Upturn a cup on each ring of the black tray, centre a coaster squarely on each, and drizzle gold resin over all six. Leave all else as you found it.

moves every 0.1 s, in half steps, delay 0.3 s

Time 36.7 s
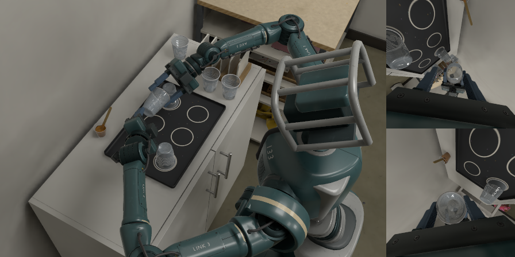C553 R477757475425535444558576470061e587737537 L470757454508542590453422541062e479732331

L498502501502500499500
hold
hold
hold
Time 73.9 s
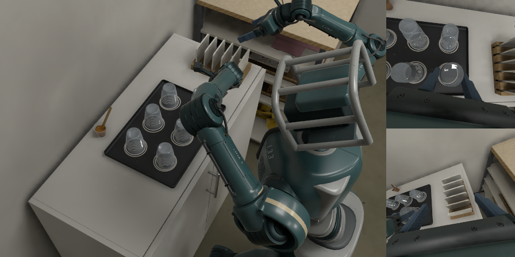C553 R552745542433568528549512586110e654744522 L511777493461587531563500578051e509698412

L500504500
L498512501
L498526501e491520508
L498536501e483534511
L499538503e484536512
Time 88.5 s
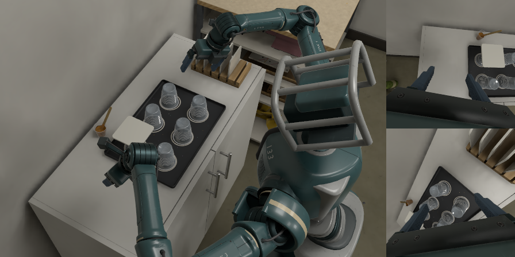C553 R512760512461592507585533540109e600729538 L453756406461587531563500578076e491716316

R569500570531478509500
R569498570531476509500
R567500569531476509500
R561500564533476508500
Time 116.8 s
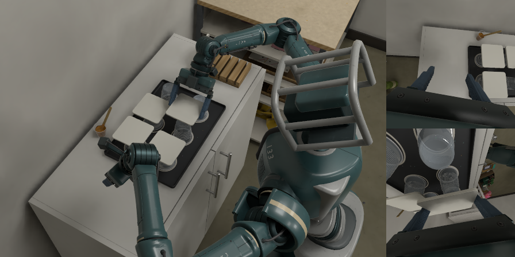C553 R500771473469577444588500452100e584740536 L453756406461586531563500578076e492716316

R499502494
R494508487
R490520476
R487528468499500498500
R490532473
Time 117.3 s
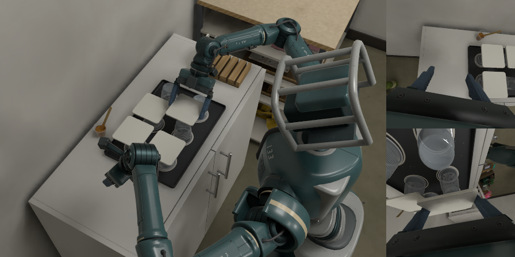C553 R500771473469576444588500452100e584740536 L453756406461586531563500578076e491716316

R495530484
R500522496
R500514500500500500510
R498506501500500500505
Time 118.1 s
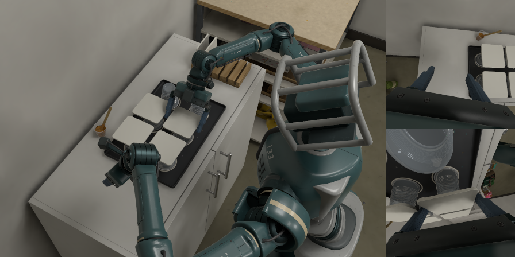C553 R498780467469576443588499452109e580743534 L453756406461586531563500578076e492716316

R501426502503498501500
R503422508514490503500
R503434517523482507504
R508460535529478508500
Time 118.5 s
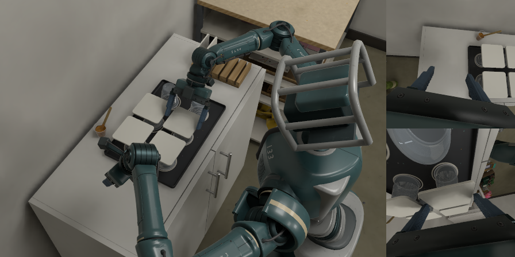C553 R498774467469576443588499452105e580741534 L453756406461587531563500578076e492716316

R514484553530476510500
R518498567531476509500
R519500573531476509500
R520500574531476509500
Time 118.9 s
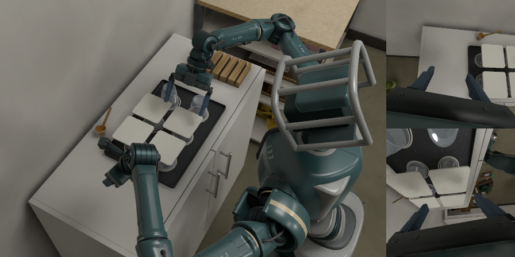C553 R498761470472583452592509462109e578733533 L453756406461586531563500578076e491716316

R519500573531478509500
R521500572531476509500
R521502572531476509500
R519502573531476509500
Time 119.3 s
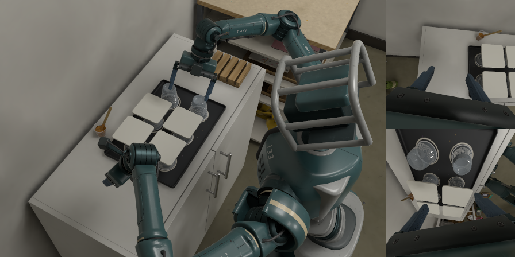C553 R502761485473590466596522482109e583731535 L453756406461586531563500578076e492716316

R519500573531478509500
R519498573532476510500e542496507
R519498573532476510500e544496506
R519500573531476509500
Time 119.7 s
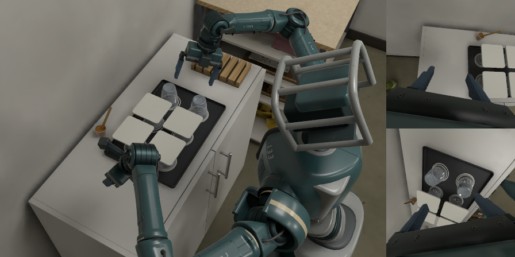C553 R506761500471594483595531505109e590730537 L453756406461586532563500578076e492716316

R518500571531478509500
R519500573531476509500
R521500572531476509500
R521500572531476509500
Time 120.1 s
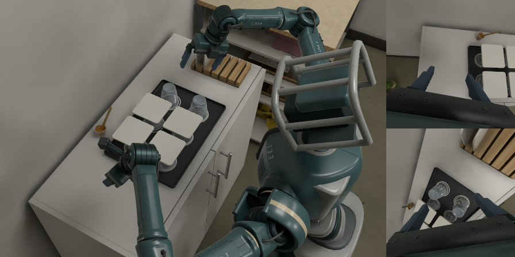C553 R510761516465594499590534529109e598730538 L453756406461586532563500578076e492716316

R519500573532476510500
R519500573531476509500
R518500571531478509500
R518498571531478509500
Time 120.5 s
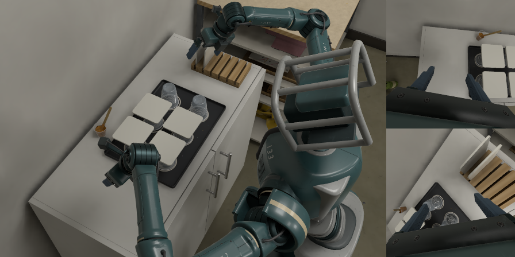C553 R514761531458589514581530551109e608733538 L453756406461586532563500578076e492716316

R518498571532476510500
R517500562531476509500
R514502553531476509500
R508510532531476509500
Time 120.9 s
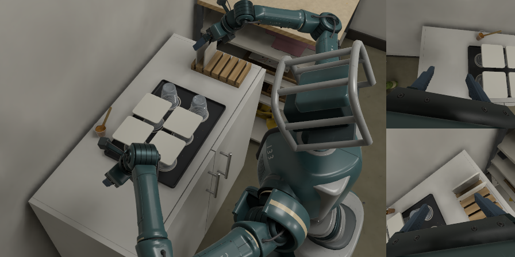C553 R518760546448581526568521570109e619736538 L453756406461586532563500578076e492716316

R503520517530478510500
R501526506521484508500
R501526502512492504500
R500518500
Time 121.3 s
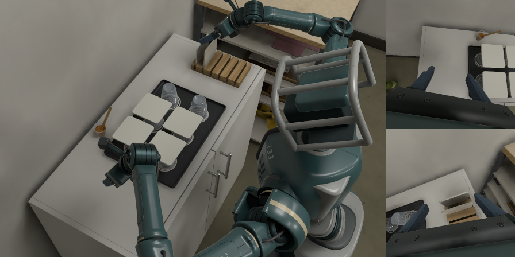C553 R521761557438571534554508584109e629738535 L453756406461586532563500578076e492716316

hold
R500502500500500500500
hold
hold
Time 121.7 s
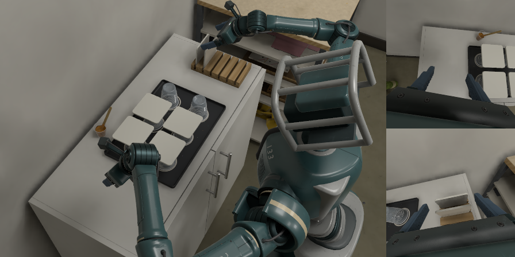C553 R521766558432564536547500588109e633740534 L453756406461586531563500578076e492716316

hold
R500508500
R500520500
R501544502
R501562502
R500574500
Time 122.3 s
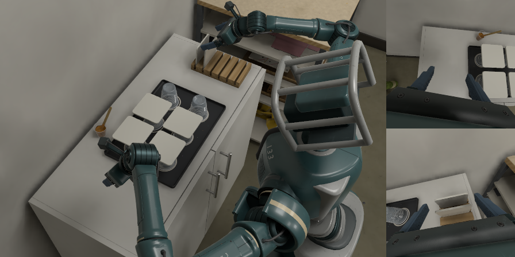C553 R521766558432564536547500588109e633740534 L453756406461586531563500578076e492716316

R500572500
R500552500
R500532500
R500512500
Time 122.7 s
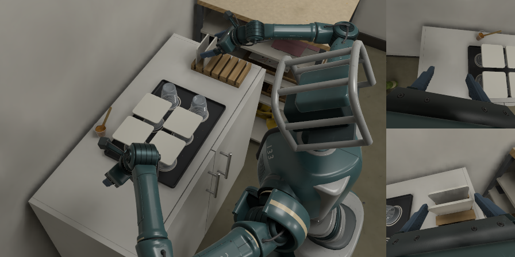C553 R521778558432564536547500588109e634741534 L453756406461586531563500578076e492716316

hold
hold
R500500500500500500460
R500500500500500500460
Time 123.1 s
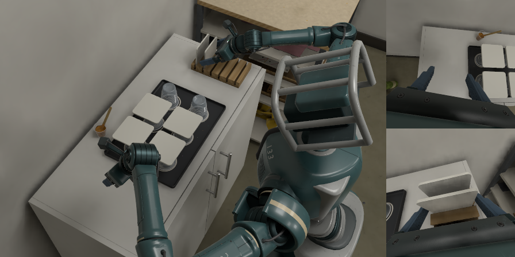C553 R521786558432564536547500588109e633742534 L453756406461586531563500578076e492716316

R500500500500500500460
R500500500500500500490
R500494500500500500490
R500484500500500500490
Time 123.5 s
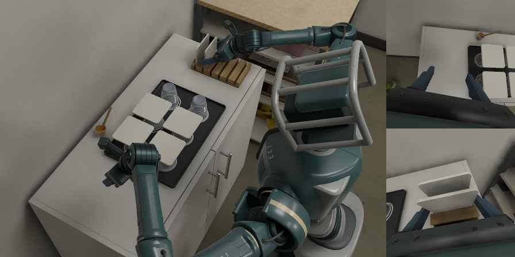C553 R521786558432564536547500588101e633742534 L453756406461586531563500578076e492716316

R500462500
R500434500
R500414500492506498500
R499408498481514495500
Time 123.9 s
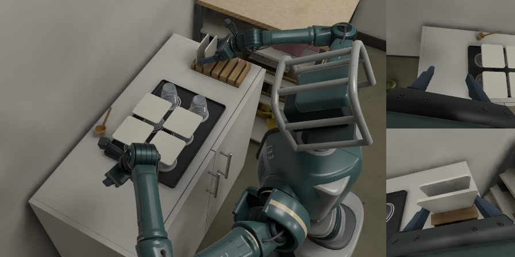C553 R521784558432564536547500588100e633742534 L453756406461586531563500578076e492716316

R498408497473520491500e461478513 Le500500500
R495414492470522490500e450472514
R489430483469524491500e445470513
R481458474469524491500e444474511
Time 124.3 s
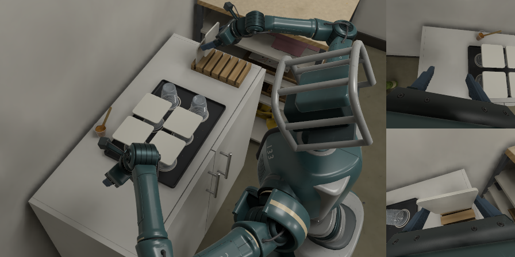C553 R521766558436569534553507585100e632740534 L453756406461586531563500578076e492716316

R474480466469524491500e443480510
R471494461469524491500
R469500458469524491500
R469500458469524491500
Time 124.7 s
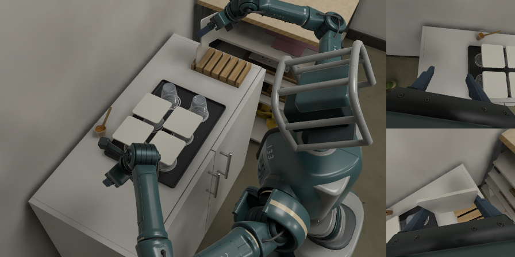C553 R519754554447580527567520572100e621734537 L453756406461587531563500578076e492716316

R469500458469522491500 L500500500
R469500458469522491500
R469502458469524491500
R472500459470524490500
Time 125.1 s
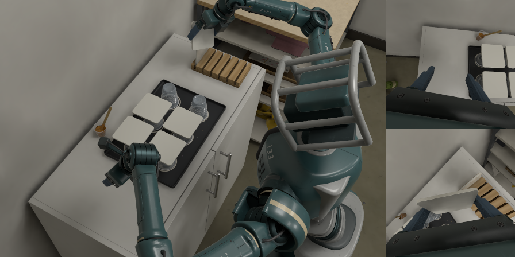C553 R512754545456588516579530553100e609731538 L453756406461586531563500578076e492716316

R471500457469524491500
R469500458469522491500
R469502458469522491500
R469500458468524490500
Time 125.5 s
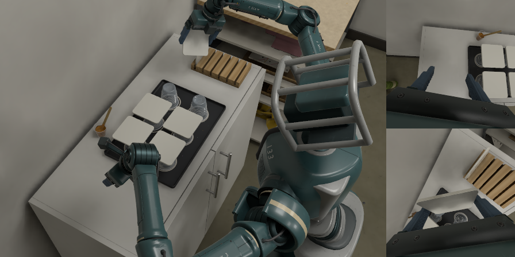C553 R506754536464593502589534531100e598729538 L453756406461586531563500578076e492716316

R469500458469524491500
R469500458469524491500
R469500458469524491500
R469500458469524491500
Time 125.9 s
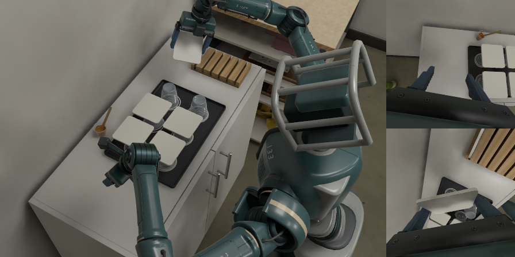C553 R500754527470594485595531507100e588728536 L453756406461586531563500578076e491716316

R470500460469524491500
R472500463469522491500
R477510467469522491500
R484528477469524491500
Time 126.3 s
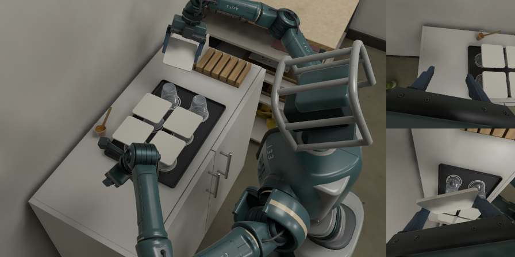C553 R493754519472591469596524484100e580729534 L453756406461586531563500578076e491716316

R493548488469524491500
R497564495469524491500
R501564497474520492500
R502554499483512496500
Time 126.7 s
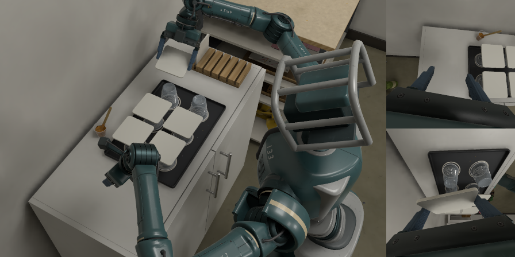C553 R489757513471584453593512464100e576732533 L453756406461586531563500578076e492716316

R500536500e508512505
R500516500497502499500
R500504500
hold
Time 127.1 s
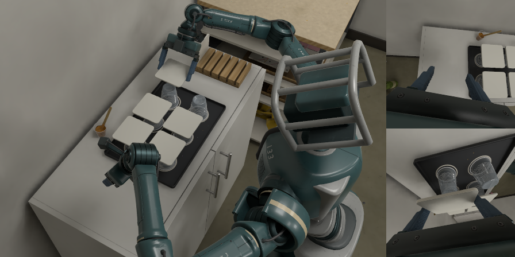C553 R489769512469577444588501453100e579741534 L453756406461586531563500578076e492716316

hold
hold
R497502495
R490508487
R482518476
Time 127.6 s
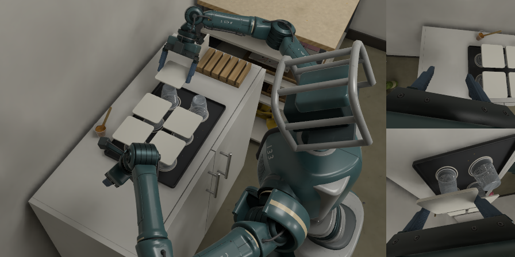C553 R489771512469576443588500452100e580741535 L453756406461586531563500578076e492716316

R478528469
R482532476
R492528486
R497520495
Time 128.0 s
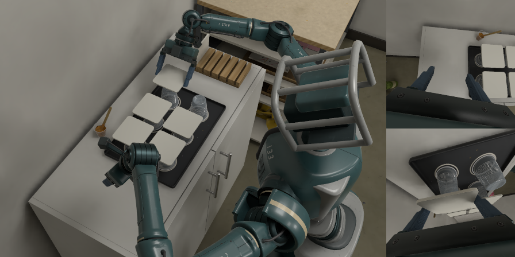C553 R486774509469576443588500452100e578742534 L453756406461586531563500578076e492716316

R499512498500500500510
R500506500500500500505
R500502500
hold
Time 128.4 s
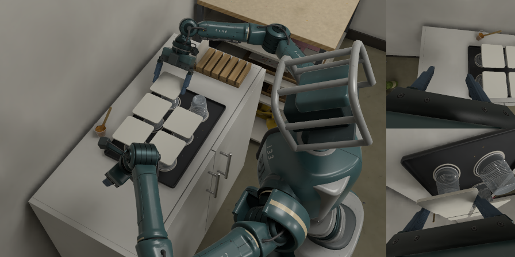C553 R484779506469576443588500452100e576744533 L453756406461586531563500578076e492716316

R500498500
R500488500
R500474500
R500448500
R500428500504498500500
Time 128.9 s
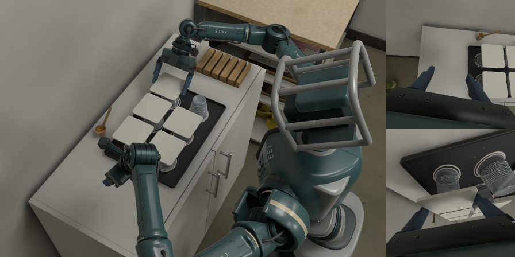C553 R484779506469576443588500452105e576744533 L453756406461586531563500578076e492716316

R501424506514490503500
R505438511523482507504
R512464523529478508500
R518486533530476510500
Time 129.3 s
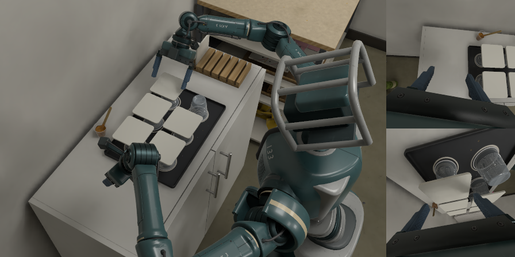C553 R484769506469577444588501452105e576740533 L453756406461587531563500578076e492716316

R524498542531476509500
R525502544531476509500
R525500544532476510500
R524500546531476509500
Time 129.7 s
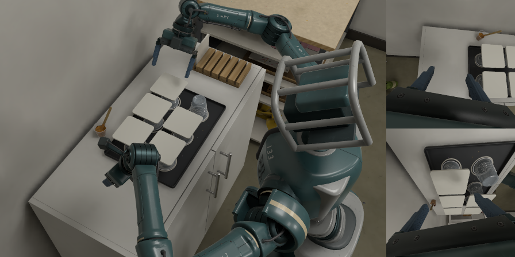C553 R487761510472585455593514467109e575733532 L453756406461586531563500578076e492716316

R523502545531476509500
R524502546531476509500
R525500544531478509500
R523500545531478509500
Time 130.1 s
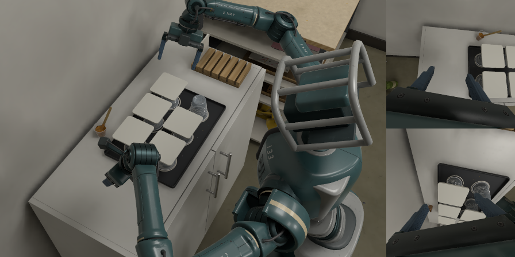C553 R492761519472591471596526488109e580731534 L453756406461586531563500578076e492716316

R523500545531476509500
R523500545531476509500
R526500545532476510500
R524500546532476510500
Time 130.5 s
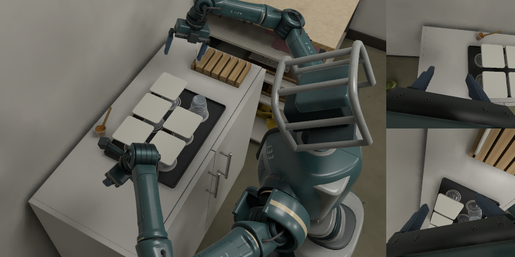C553 R497761529469594488594532511109e586731536 L453756406461586532563500578076e492716316

R523500545531478509500
R523500545531476509500
R525500544531476509500
R523500545531478509500
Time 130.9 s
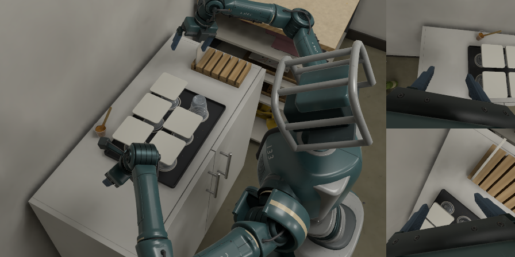C553 R502761538463593504587534535109e594731538 L453756406461586532563500578076e492716316

R523500545531478509500
R523500545530476510500
R523500545531476509500
R522498543531476509500
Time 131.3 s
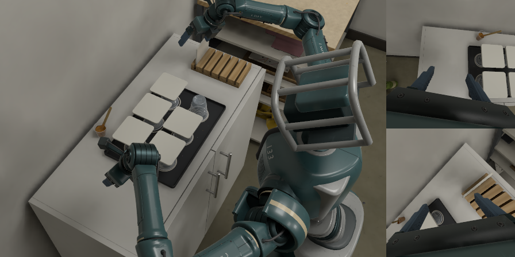C553 R507761548455587518577528557109e604733539 L453756406461586532563500578076e492716316

R519498538531476509500
R518502533531476509500
R510510520530478510500
R504518510529478508500
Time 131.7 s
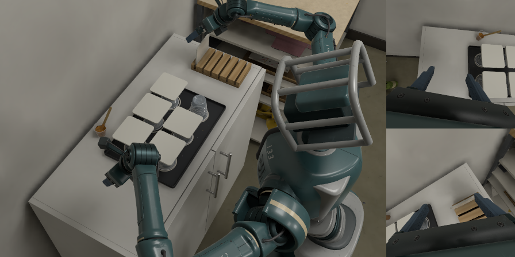C553 R511761557445579529564518574109e614736538 L453756406461586532563500578076e492716316

R500524504520484506500
R499526503512492504500
R500518500
hold
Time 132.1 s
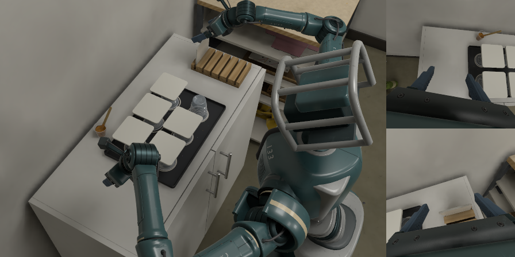C553 R514762562435567535550504586109e623738537 L453756406461586532563500578076e492716316

R500502500500500500500
hold
hold
hold
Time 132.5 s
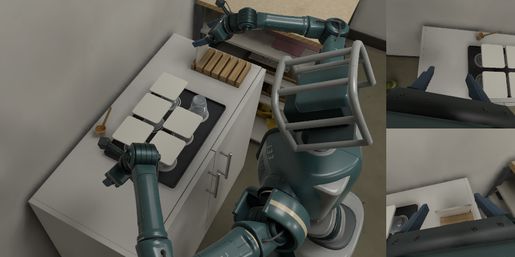C553 R514766562432564536547500588109e625740536 L453756406461586531563500578076e492716316

R500508500
R500520500
R500542500
R500562500
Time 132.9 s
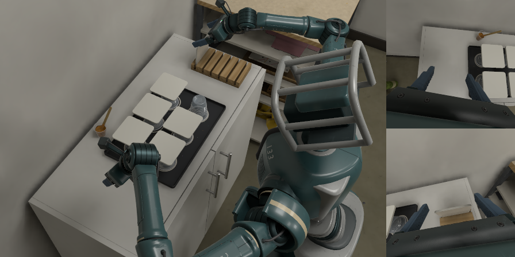C553 R514766562432564536547500588109e625740536 L453756406461586531563500578076e492716316

R503572501
R503570501e501506502
R500552500e498500501
R500530500
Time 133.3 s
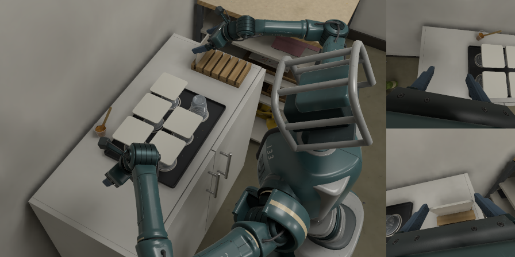C553 R513774562432564536547500588109e626741536 L453756406461586531563500578076e492716316

R500514500
hold
hold
R500498500500500500460
